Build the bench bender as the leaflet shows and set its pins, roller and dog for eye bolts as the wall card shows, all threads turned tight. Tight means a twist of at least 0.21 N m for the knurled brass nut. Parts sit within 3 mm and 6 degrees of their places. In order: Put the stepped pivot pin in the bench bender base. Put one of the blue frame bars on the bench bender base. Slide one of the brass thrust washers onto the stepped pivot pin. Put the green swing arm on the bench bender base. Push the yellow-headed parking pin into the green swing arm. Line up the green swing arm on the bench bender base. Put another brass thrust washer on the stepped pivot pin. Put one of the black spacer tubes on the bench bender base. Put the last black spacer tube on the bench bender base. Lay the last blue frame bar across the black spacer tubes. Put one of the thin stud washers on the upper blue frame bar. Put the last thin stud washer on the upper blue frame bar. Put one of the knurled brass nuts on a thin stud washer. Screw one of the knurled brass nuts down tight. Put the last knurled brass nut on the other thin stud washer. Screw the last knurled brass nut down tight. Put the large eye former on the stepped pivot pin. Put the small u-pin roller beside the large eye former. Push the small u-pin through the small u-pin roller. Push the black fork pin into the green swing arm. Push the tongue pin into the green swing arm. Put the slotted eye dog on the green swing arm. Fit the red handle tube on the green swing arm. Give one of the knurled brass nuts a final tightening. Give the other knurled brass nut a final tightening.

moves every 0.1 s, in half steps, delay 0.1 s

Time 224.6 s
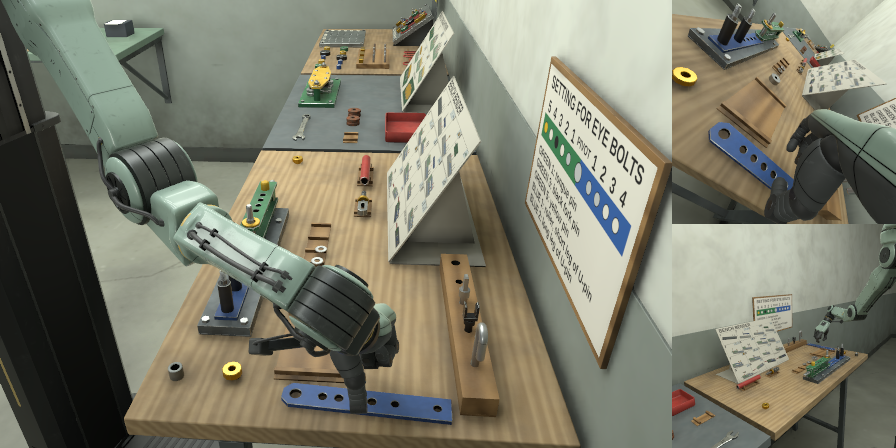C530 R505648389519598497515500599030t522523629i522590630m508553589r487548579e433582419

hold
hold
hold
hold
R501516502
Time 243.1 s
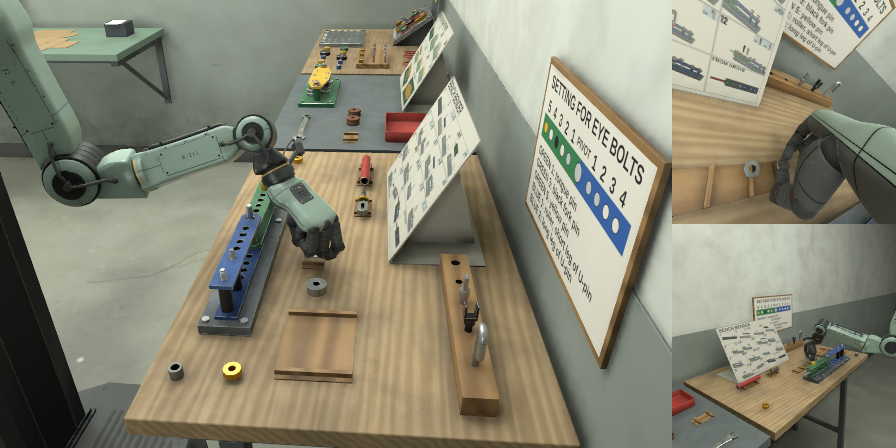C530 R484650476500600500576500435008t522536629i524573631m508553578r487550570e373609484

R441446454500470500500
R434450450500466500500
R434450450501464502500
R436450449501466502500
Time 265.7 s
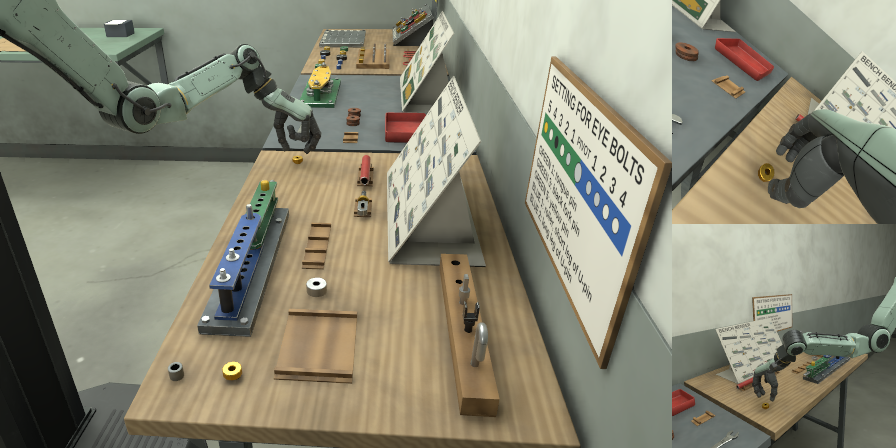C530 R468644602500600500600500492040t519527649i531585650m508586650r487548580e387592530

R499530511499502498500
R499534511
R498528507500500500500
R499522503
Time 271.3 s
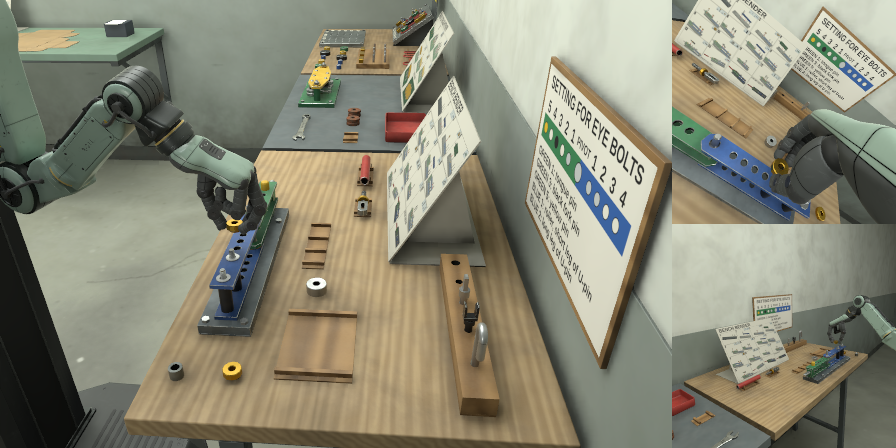C530 R450620455501600501600499491022t520534648i532575651m508575649r487552568e353611481

R492514475
R498516492t501511498i498492497m500497499
hold
hold
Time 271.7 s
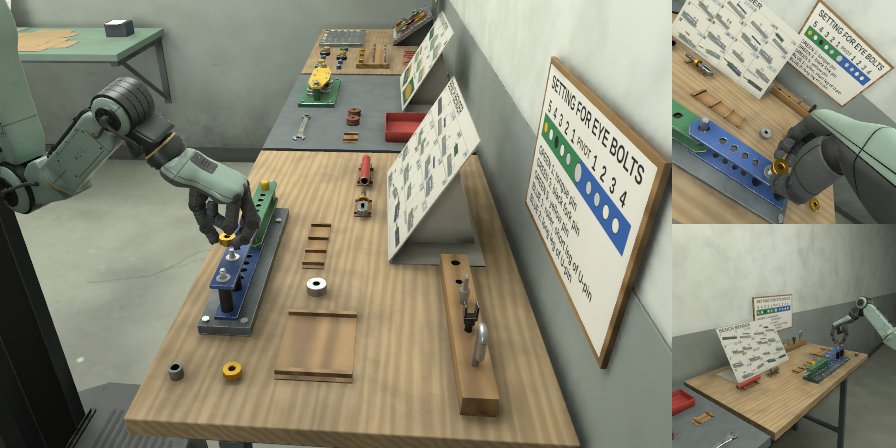C530 R448623450501600500600499491022t520534649i531575650m508575649r487552568e353611482

R500500500
hold
hold
R504506501
R508512499504500499500
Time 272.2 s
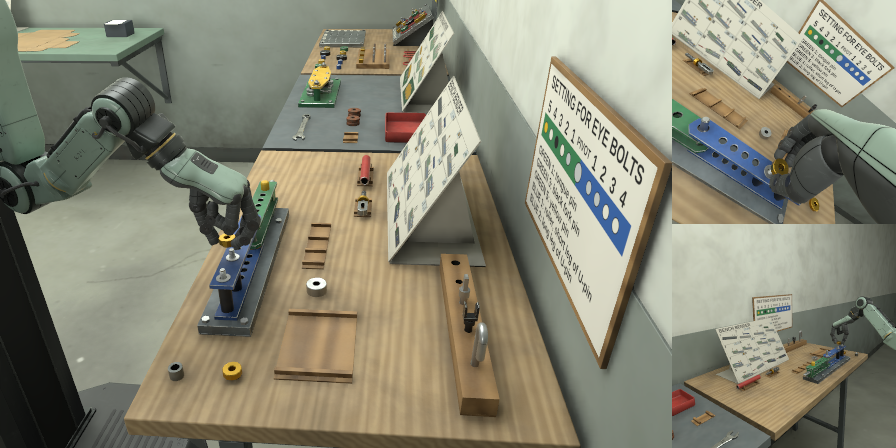C530 R448623450501600500600499491022t520534649i531575650m508575649r487552568e353611482

R506512498
R502512499
R501510502
R501508502
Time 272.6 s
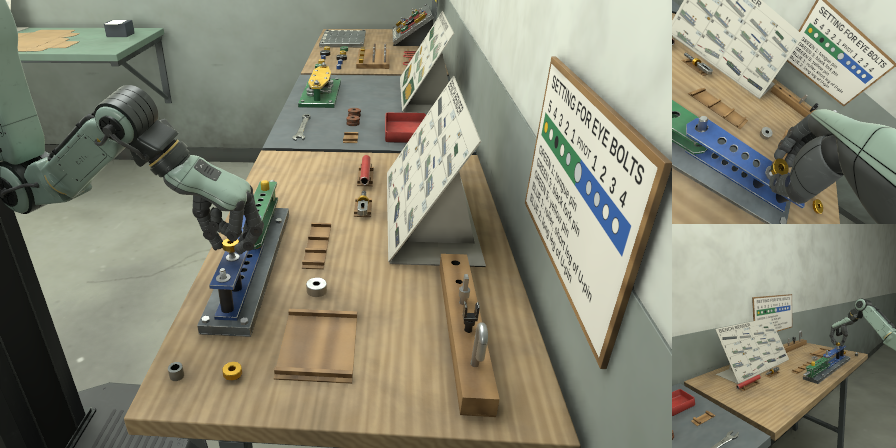C530 R449626450501600502600499491022t520534649i531575650m508575649r487552568e352611482

R500508500
R500508500
hold
R500500500
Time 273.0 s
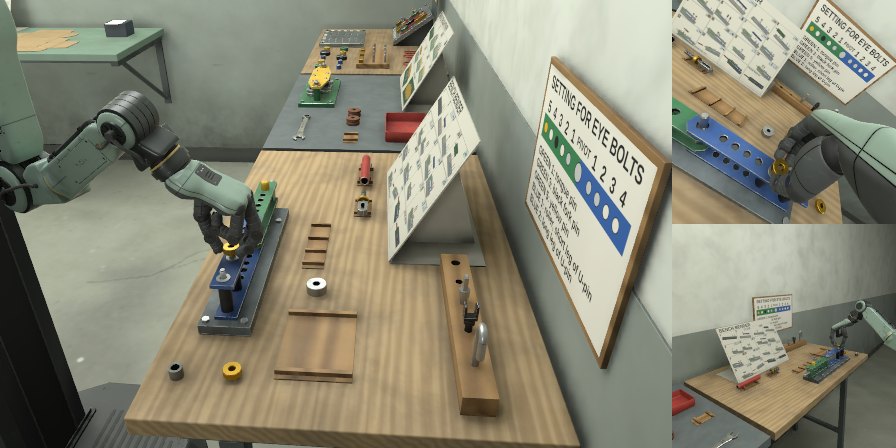C530 R449628450501600502600499491022t520533649i531575650m508575649r487552568e351611482

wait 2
R500500500t500506499i499496499m500499500
Rt501500500i500500501m500499500
Rt500499500i500501500m500501500
hold
Rt500499500i500501499m500501500
Rt500499500m500502500
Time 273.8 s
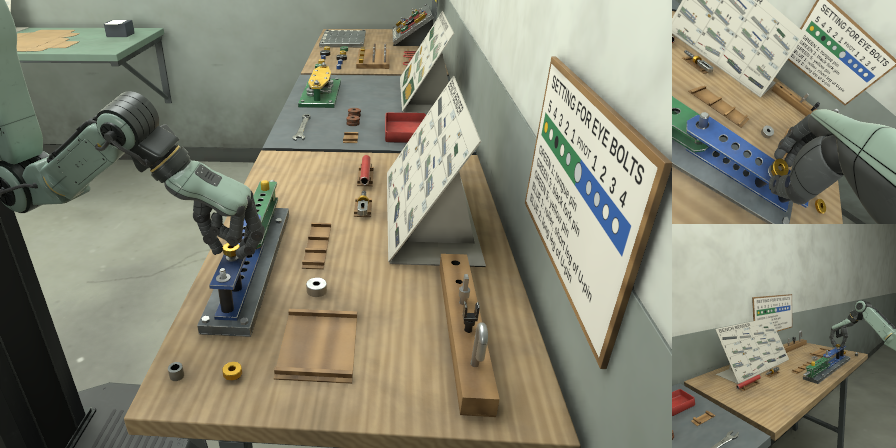C530 R449628450501600502600499491026t520531649i531577650m508576649r487552568e351611482

Rt500495500i500505500m500506500r500500501
Rt500494500i500508500m500508500r500498505
Rt500496500r500497508
Rt500499500r500497508
Rt500501500r500499506
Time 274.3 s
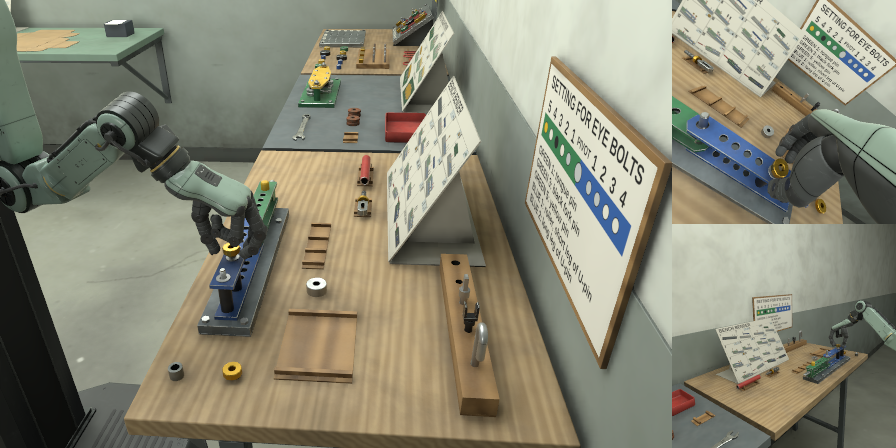C530 R449628450501600502600499491039t520526649i531584650m508584650r487549574e351611482

Rr500500504
R510500505498500501500
R526500515496500501500
R533502519
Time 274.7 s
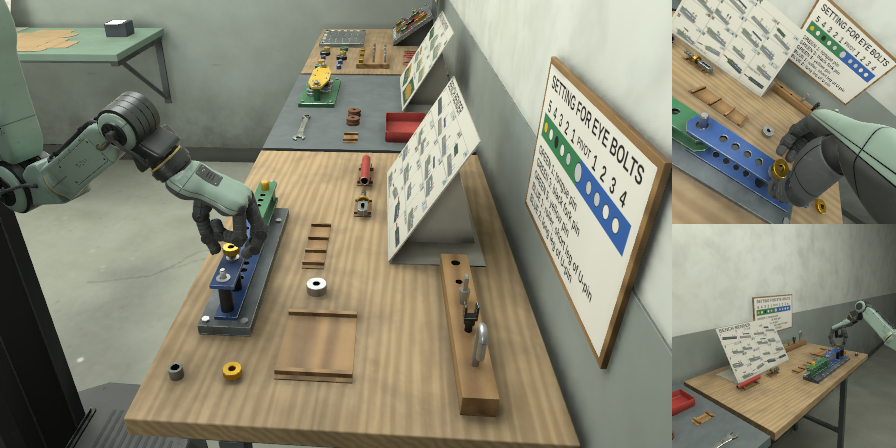C530 R451628451501600501600499491039t520527649i531585650m508584650r487549579e353611482

R534500514t500503499
R531500505t500508499
R529500493t499512498
R526500481t496514498
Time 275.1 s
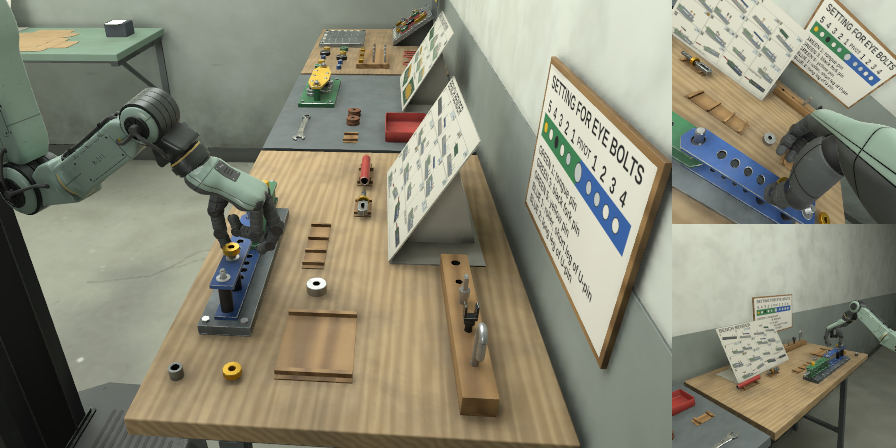C530 R456628454500600500600500491047t523519650i531585650m508584650r487549579e356611480

R518500471t493513498
R506500467t490508498
R494500466t488502499
R481502473t490496500
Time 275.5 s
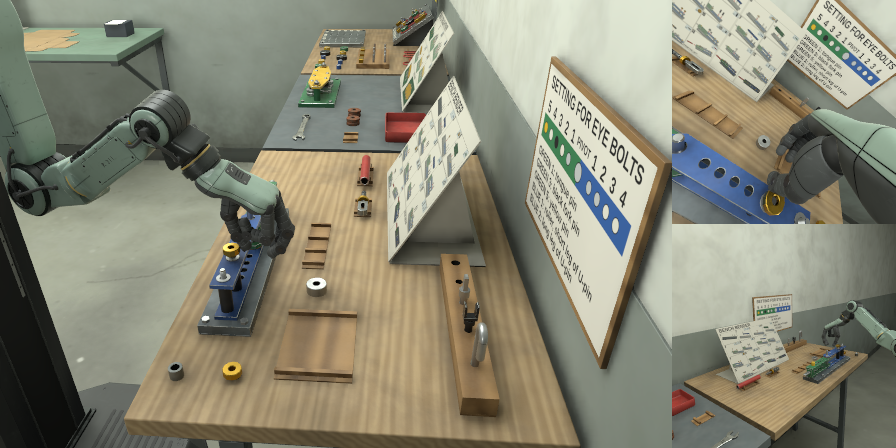C530 R461628449500600500600500490028t522538646i531585650m508584650r487549579e360611478

R474502483t494492501
R472502496t497490502
R473502507t501489502
R478502516t503490502
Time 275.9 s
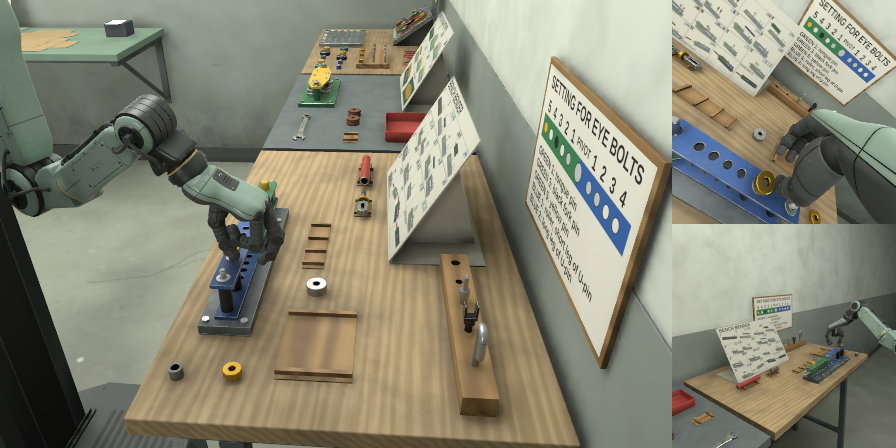C530 R455628446501600500600499491032t512533647i531585650m508584650r487549579e357611480

R484500524t506492502
R495500529t508496502
R507500527t509500501
R517500522t508503500
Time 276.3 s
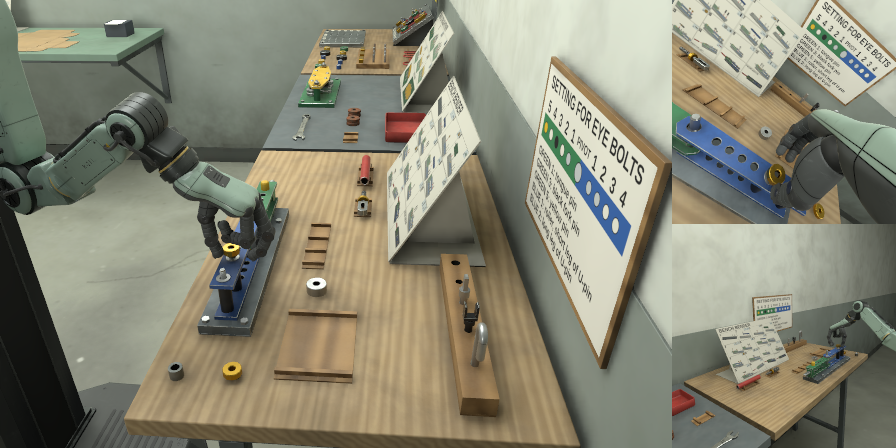C530 R453628451500600500600500491045t516520649i531585650m508584650r487549579e353611481

R525500513t506506500
R528500504t503509499
R527498493t500511499
R524498484t497512499
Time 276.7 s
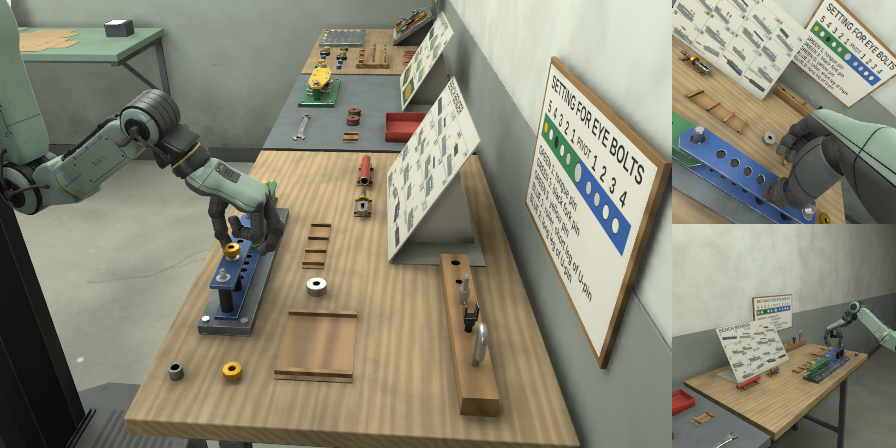C530 R457629453500600500600500491046t526520650i531585650m508584650r487549579e357611480

R517498476t493512498
R507500468t491508499
R495500466
R483502472t486497500
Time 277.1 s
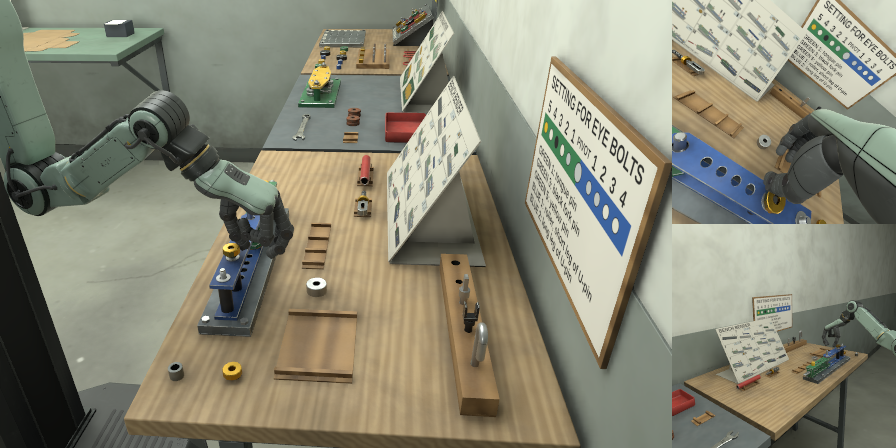C530 R460628449500600500600500490028t527538647i531585650m508584650r487549579e360611478

R474502483t488491501
R471502495t491487501
R471502507t497485502
R476502516t501486502
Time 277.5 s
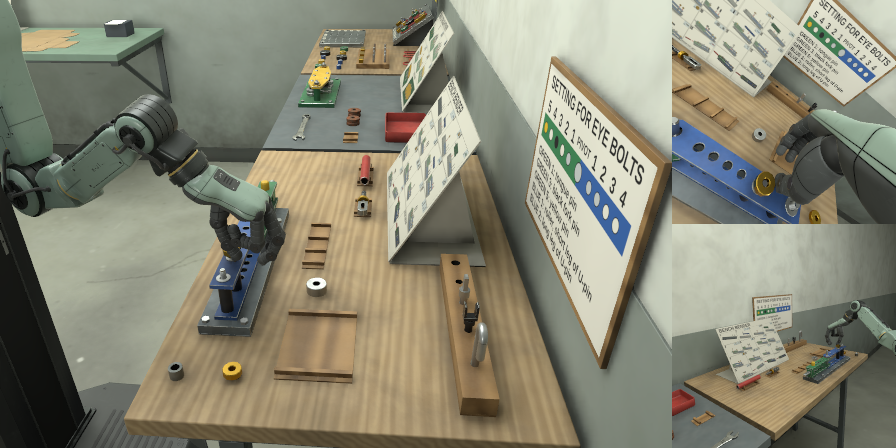C530 R456628446501600500600499491029t513537647i531585650m508584650r487549579e358611479

R484502522t505490502
R496502527t507495501
R506500525t507499501
R516500522t506503500
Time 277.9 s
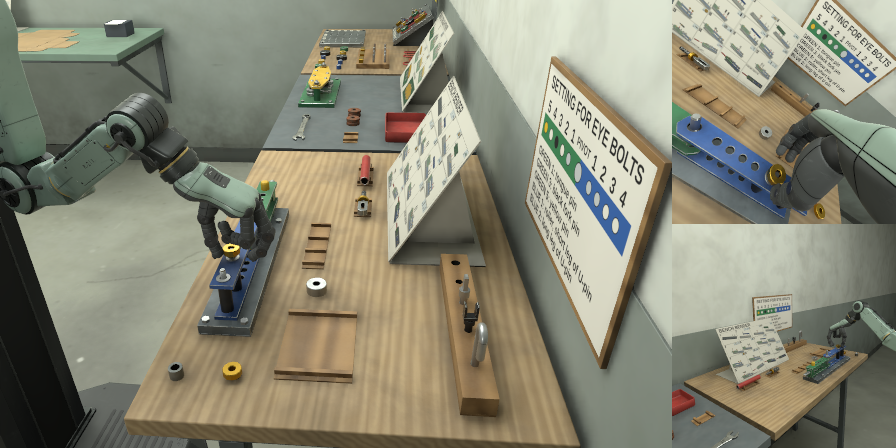C530 R453629451500600500600500491046t515520649i531585650m508584650r487549579e353611481

R523500514t505506500
R528500504t503509500
R529500493t501511499
R524500482t498513499
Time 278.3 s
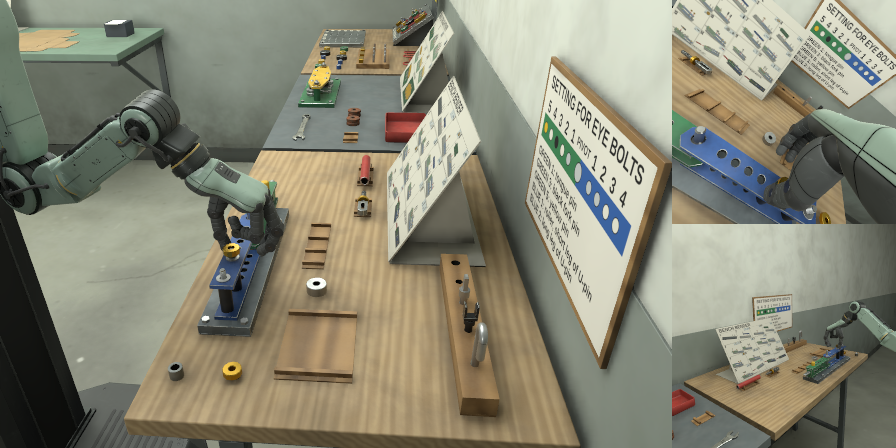C530 R456629454500600500600500491048t523517650i531585650m508584650r487549579e356611480

R516498472t495513498
R506498467t491510498
R495500466t489504499
R483502472t487497500
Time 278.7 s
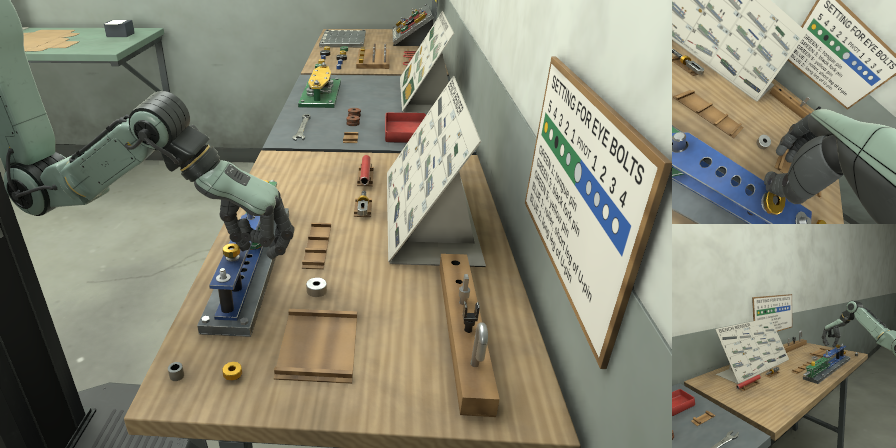C530 R460628449501600500600499490028t526537647i531585650m508584650r487549579e360611478

R473504481t489492501
R471504495t492488502
R471502507t497486503
R476502516t501487503
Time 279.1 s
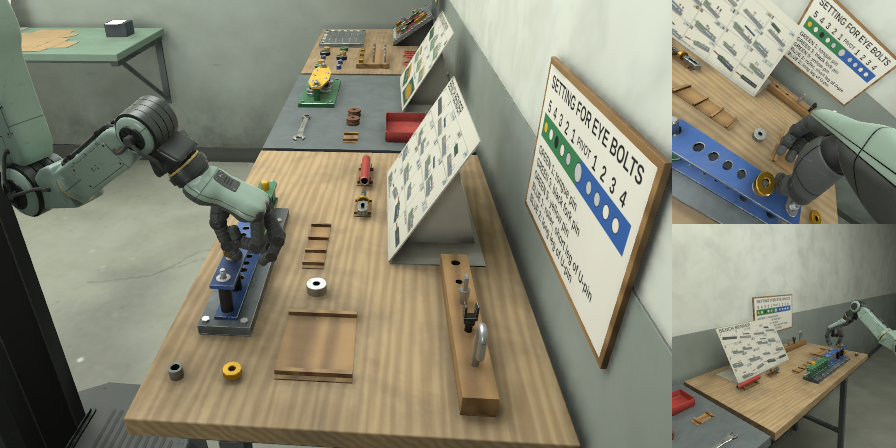C530 R456629446501600500600499491029t513537646i531585650m508584650r487549579e358611479

R484502522t505489502
R484502522t508494501
R479502513t509498501
R480500504t507502500
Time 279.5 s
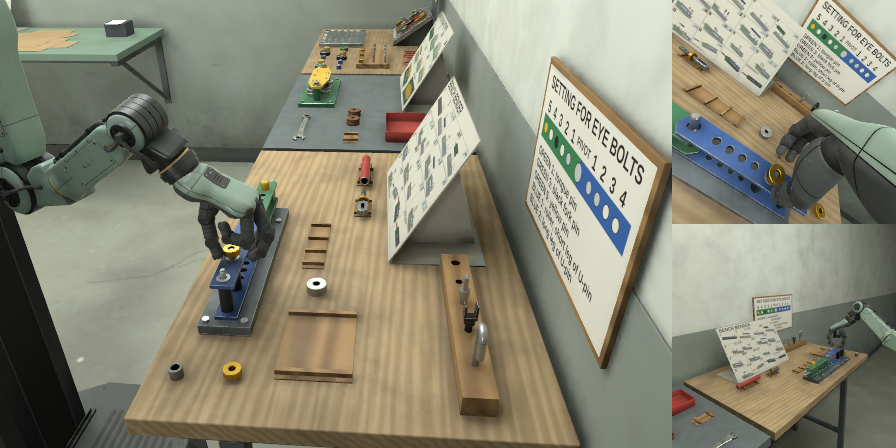C530 R452629449501600500600499491044t514522649i531585650m508584650r487549579e353611482

Rt503505500
R497500499t500505499
Rt499504499
hold
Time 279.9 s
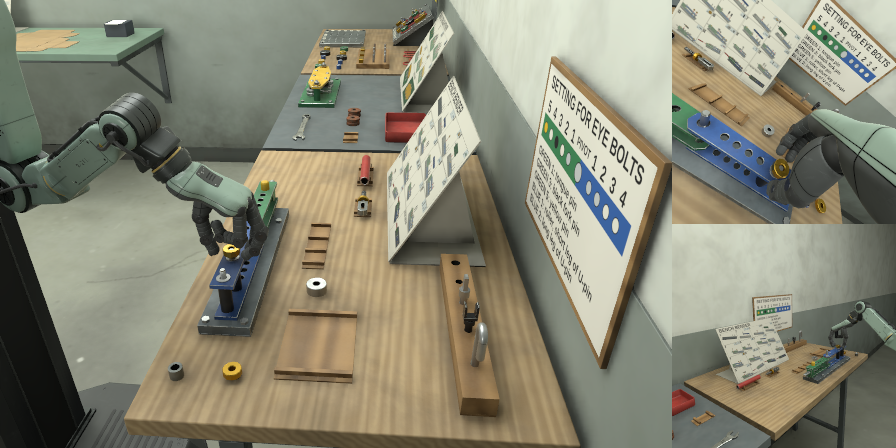C530 R449629450501600500600499491040t520525649i531585650m508584650r487549579e351611483

Rt500501500
hold
R510500505
R527500512
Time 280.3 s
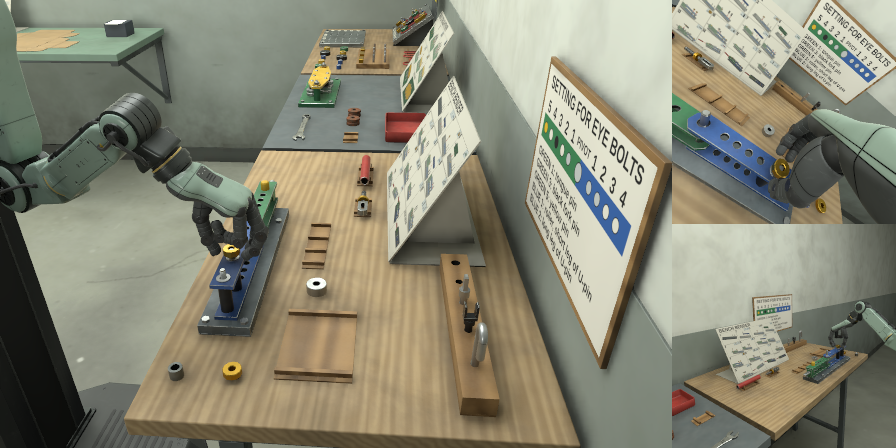C530 R449629450501600500600499491038t519528649i531585650m508584650r487549579e351611483

R535498516
R534498514
R531500505t501509499
R529500493t499512499
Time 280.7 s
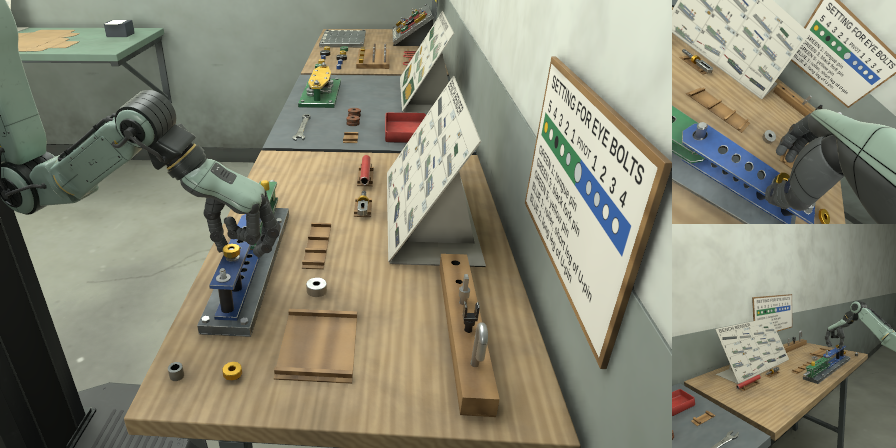C530 R456629454500600500600500491047t522519650i531585650m508584650r487549579e356611480

R526500481t496514498
R518500471t493513498
R506500467t489509498
R492500469t488502499
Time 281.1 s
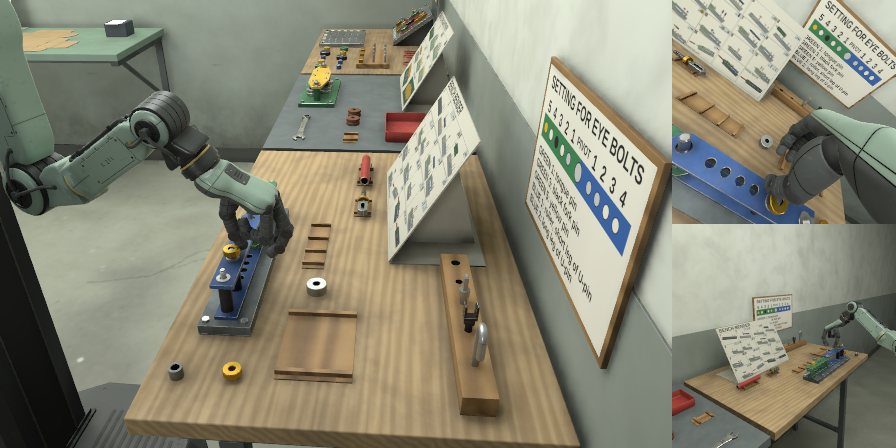C530 R461629450500600500600500490030t526535647i531585650m508584650r487549579e360611478

R481502474t490496500
R474502485t494492501
R472502498t498490502
R473502507t501489502
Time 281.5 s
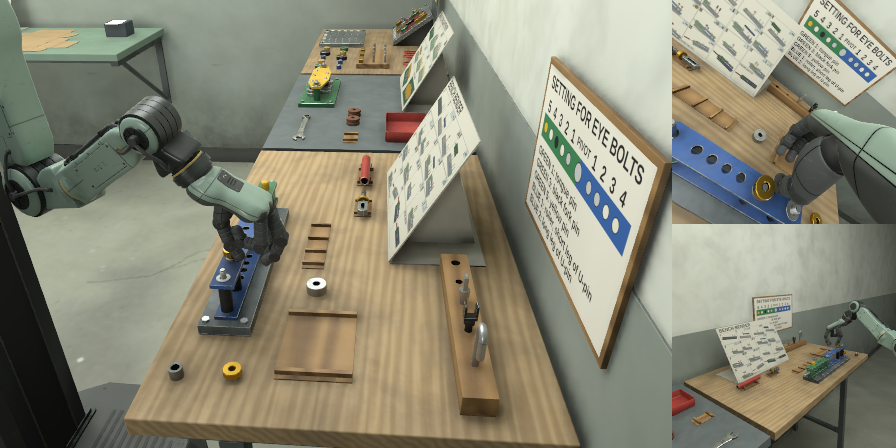C530 R458629446501600500600499491029t514537646i531585650m508584650r487549579e359611479

R478502516t504489502
R484500524t507491502
R494500527t509495502
R505502528t510499501
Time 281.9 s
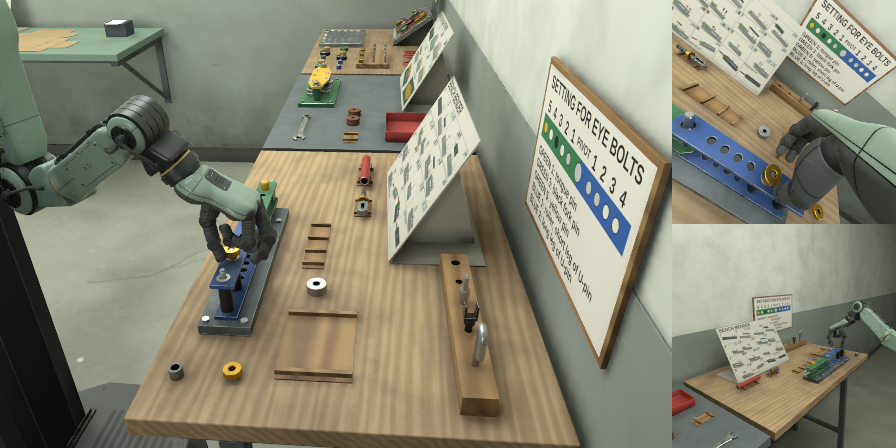C530 R453629449501600500600499491043t513522649i531585650m508584650r487549579e353611481

R516500524t508503500
R526500515t505506500
R528500504t502508499
R527498493t499510499
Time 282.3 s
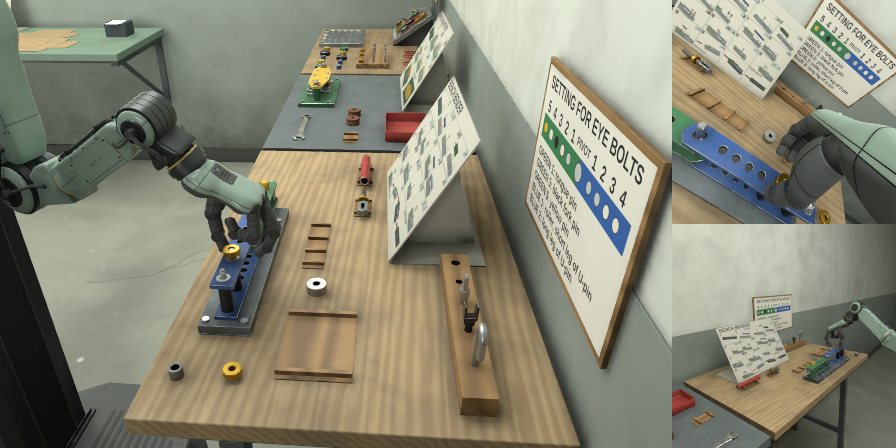C530 R456629453500600500600500491046t524519650i531585650m508584650r487549579e356611480

R524498484t496512499
R517500476t493512499
R505500469t491508499
R495500466
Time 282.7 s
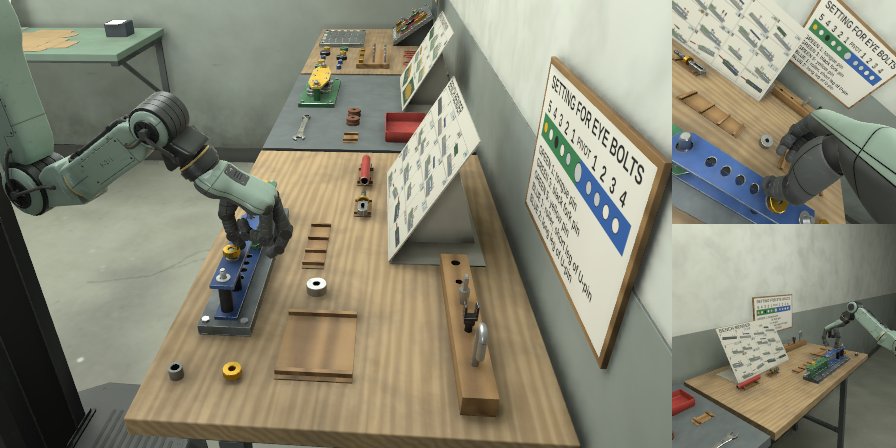C530 R460629451500600500600500490033t530532649i531585650m508584650r487549579e360611479

R485502471t487497500
R474504483t488491501
R469504495t491488501
R471502507t496486502
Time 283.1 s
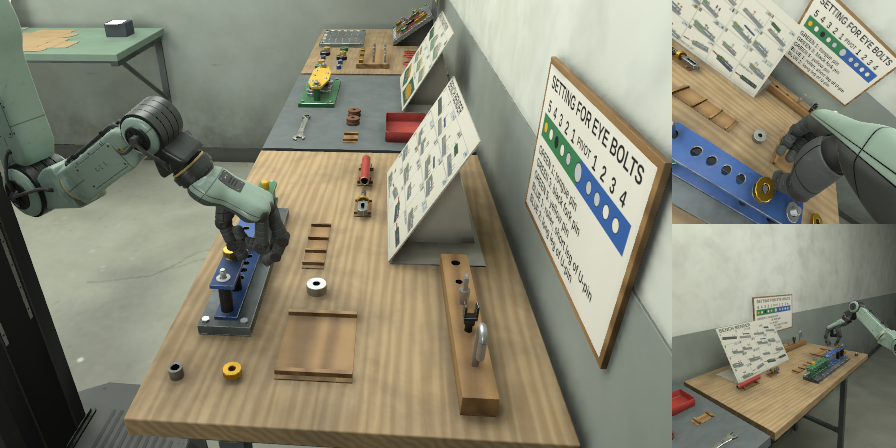C530 R457629446501600500600499491027t515539647i531585650m508584650r487549579e358611479

R476502516t501487502
R485502524t505490501
R496502527t507494501
R506500525t508499501
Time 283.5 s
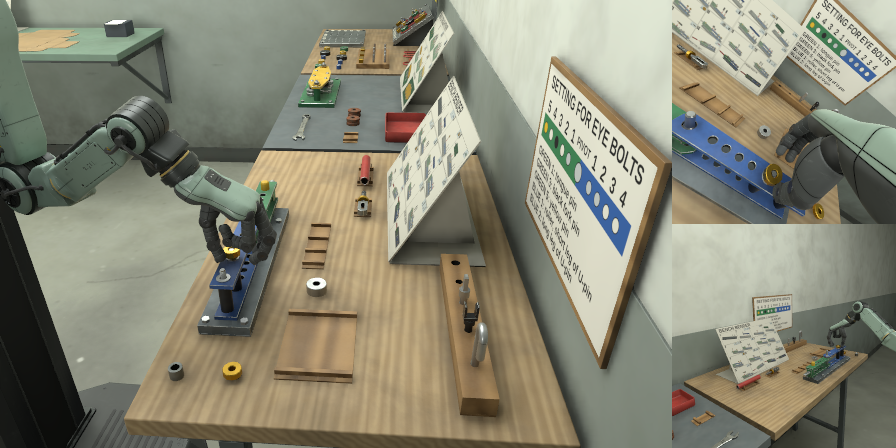C530 R453629448501600500600499491042t511523648i531585650m508584650r487549579e354611481

R516500522t507503500
R523500514t506507500
R528500504t503509499
R529498493t501511499
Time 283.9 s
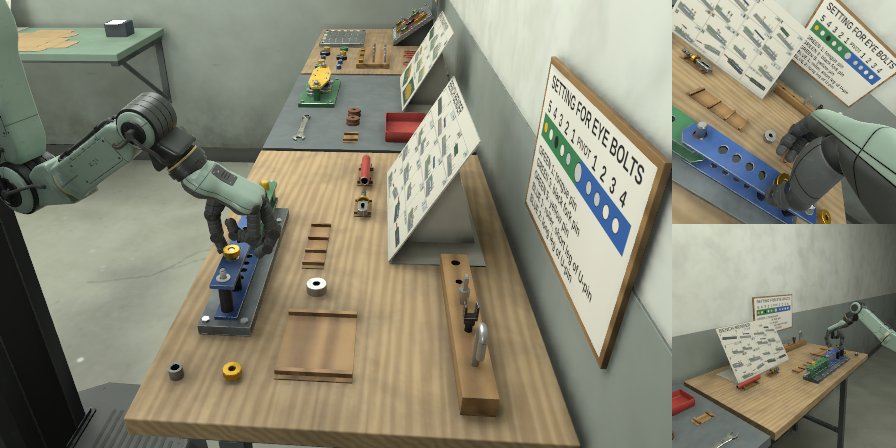C530 R456630453500600500600500491048t522517649i531585650m508584650r487549579e355611481

R524498482t497514499
R517500474t494514499
R507500468t491510499
R494500466t488504499
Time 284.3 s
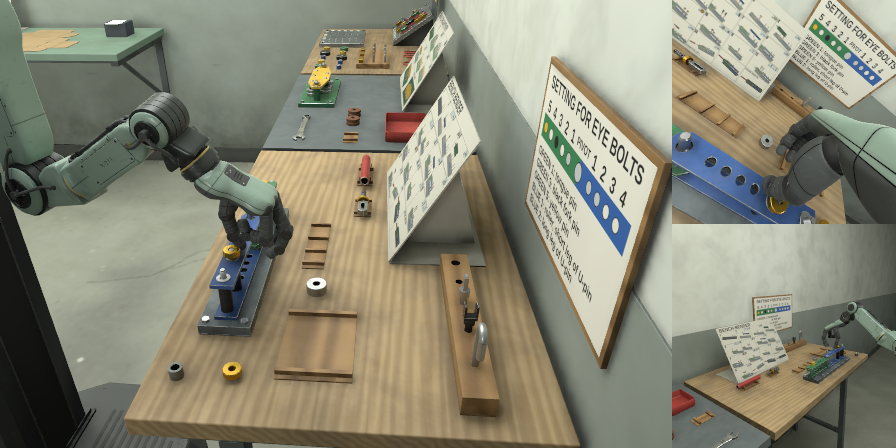C530 R460629451501600500600499490036t529530649i531585650m508584650r487549579e359611479

R481502473t488498500
R474504483t490492501
R472502496t494488502
R470502505t498486502
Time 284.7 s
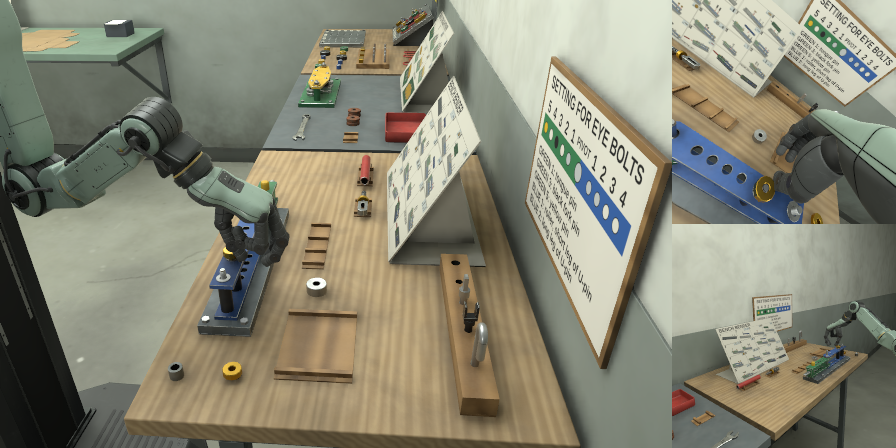C530 R458629446501600500600499491026t516540646i531585650m508584650r487549579e359611479

R475504514t502486502
R485502524t505488502
R484500524t508493501
R479500513t509498501
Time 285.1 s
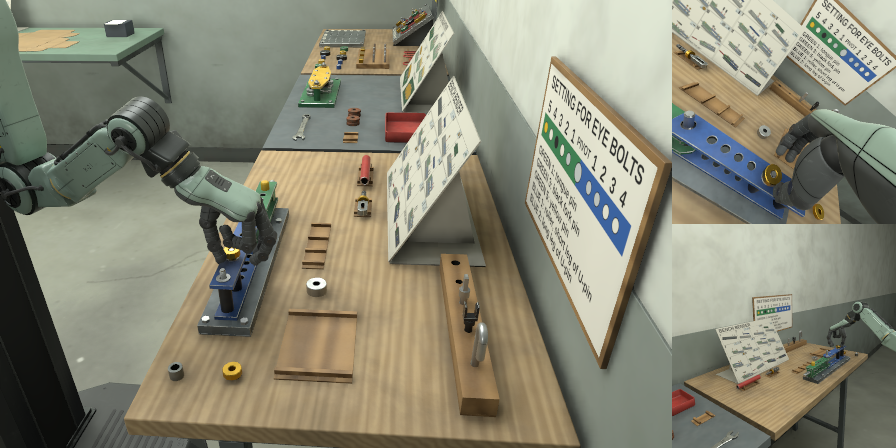C530 R453630449501600500600499491044t513522649i531585650m508584650r487549579e353611482

R480500504t506502500
Rt502505500
Rt500506500
hold
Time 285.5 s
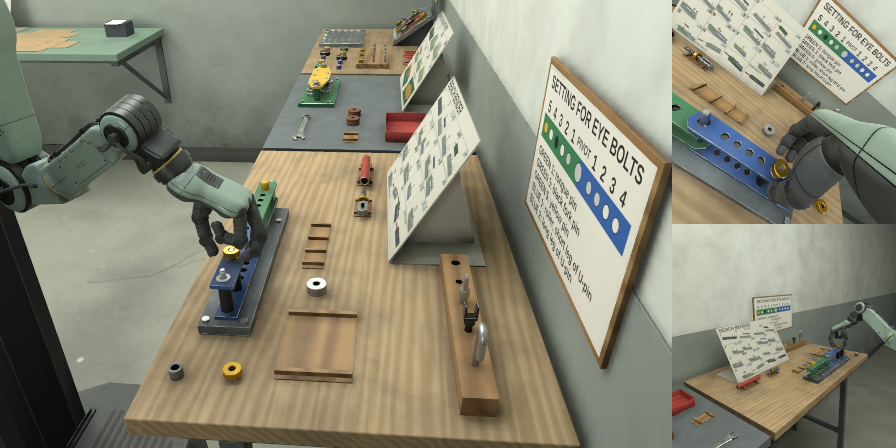C530 R449629450501600500600499491041t520524649i531585650m508584650r487549579e350611483

hold
hold
R498500501500486500500
R497498499500470500500
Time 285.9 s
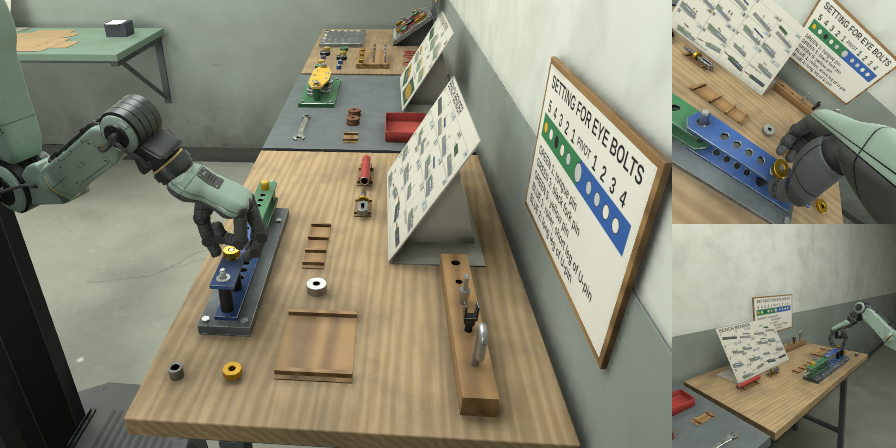C530 R450629450501600500600499491038t520528649i531585650m508584650r487549579e351611483

R499498498500464500500
R500500500500464500500
R500500500500464500500
R500500500500466500500
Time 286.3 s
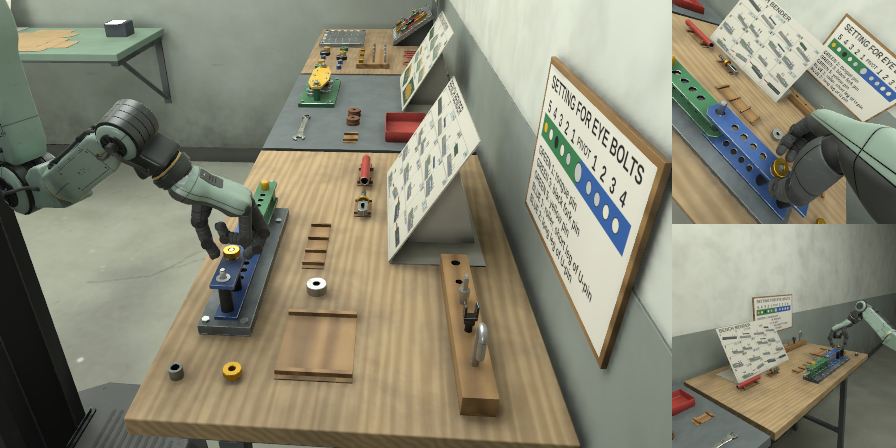C530 R449629450501600500599499516038t520528649i531585650m508584650r487549579e355611480

R500500500501466502500
R500500500501464502500
R500500500500464500500
R499500498500466500500
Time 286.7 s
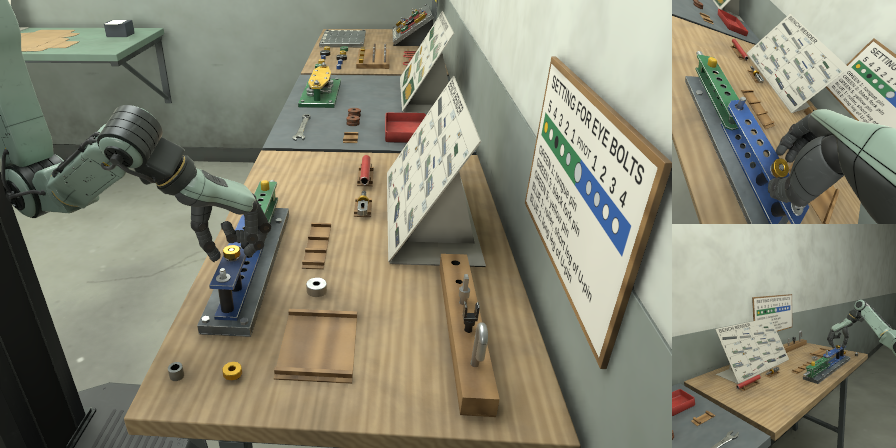C530 R449629450501600500589500546038t520528649i531585650m508584650r487549579e362611475

R499500498501466502500
R500500500501466502500
R502500499500466500500
R502500499500468500500
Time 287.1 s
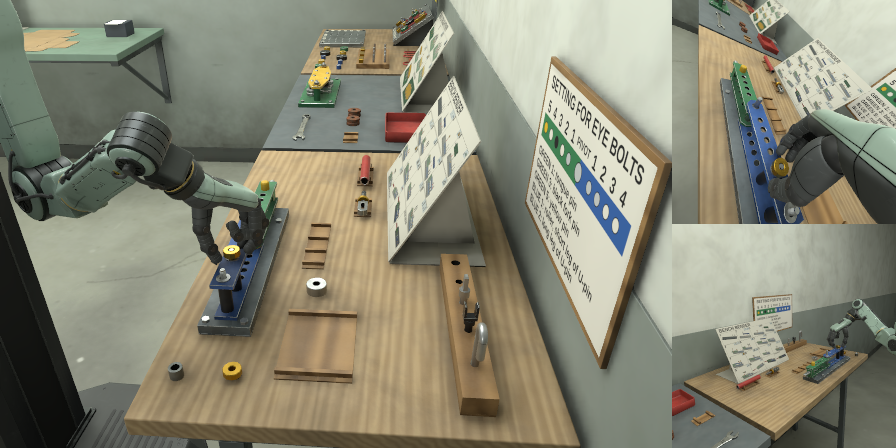C530 R449629450501600500573500568038t520528649i531585650m508584650r487549579e368610470

R500500500500480500500
hold
hold
R498500501501500502500t500502500i500498500m500499501
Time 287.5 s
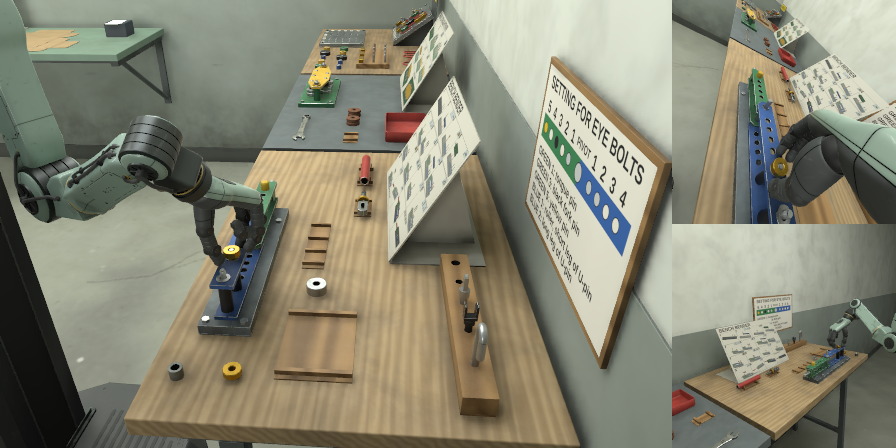C530 R449629450501600500564500577038t520528649i531585650m508584650r487549579e370609469

Rt500506500i500494500m500496501
Rm500495500
Rt500506500i500494500m500494500
Rt500505500i500494500m500494500
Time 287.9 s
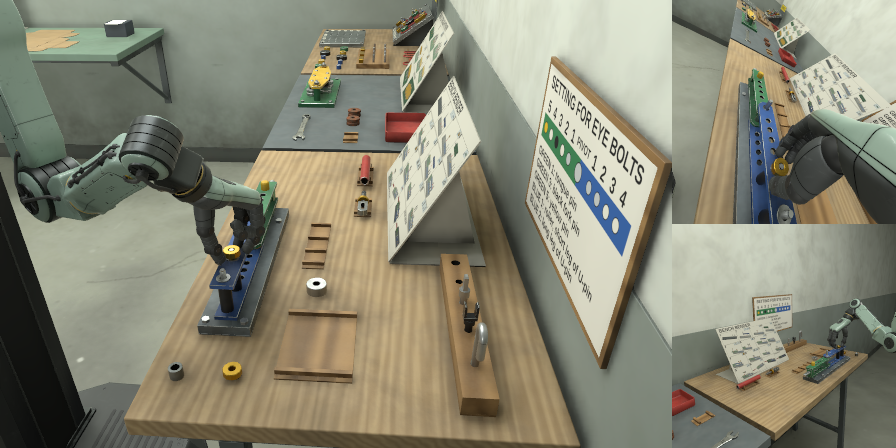C530 R449629450500600500564500577028t520533649i531580650m508580650r487549579e371609469

Rt500505500i500494500m500494500
Rt500500499i499499499m500497499
Rt501515496i498493498m499493497r500500499
R500500500t503530489i497486495m499487494r500500496
Rt505540483i497480493m499482491
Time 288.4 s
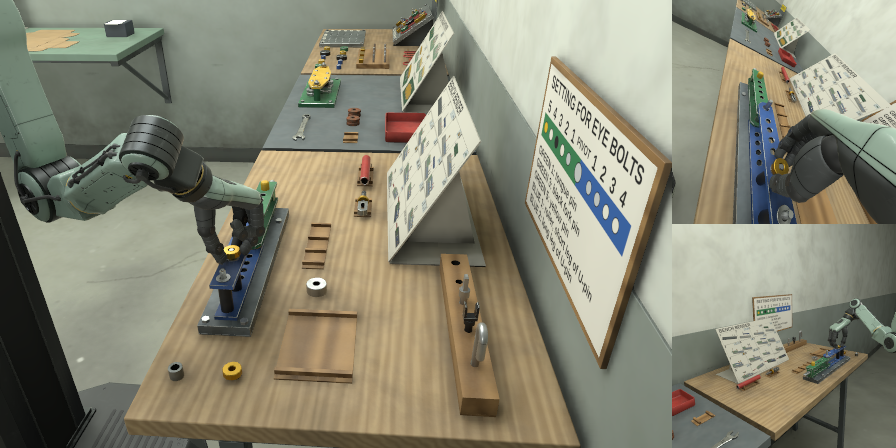C530 R449629450500600500564500577023t520534649i531577650m508576650r487549579e371609469

Rt505539484r500500496
Ri497480493r500500497
Rr500500497
Rr500501497
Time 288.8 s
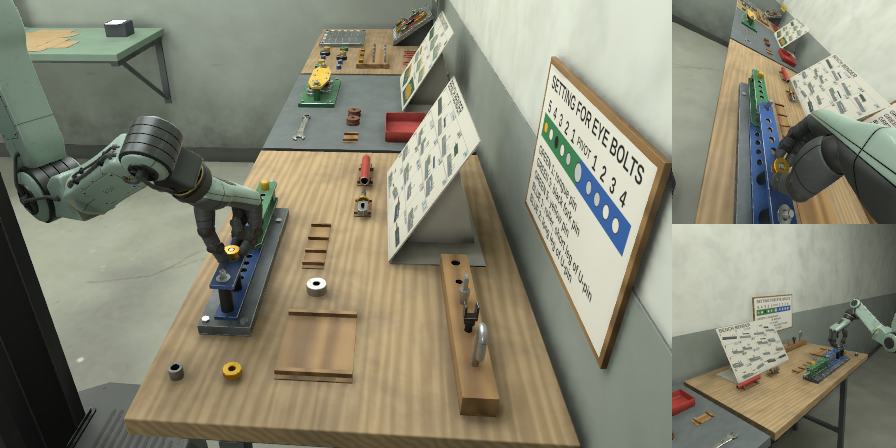C530 R449629450500600500564500577020t520537649i531576650m508575649r487549574e371609469

hold
R500498500500502500500m499483492r500501497
R501498502500514500500
R503498503499528498500r500501497
